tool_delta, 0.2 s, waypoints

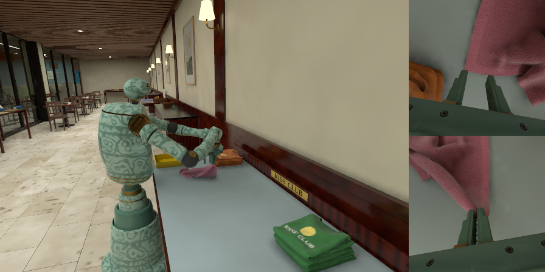R 43 529 1483, -7 97 23, 91 -3 40, 4. L 7 592 1672, 0 100 1, -95 0 -30, 32. Base. Camera 659, -1 23 97, 100 3 0

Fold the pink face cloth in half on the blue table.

R500501500500499500502 L499489535494501503500 B501500500
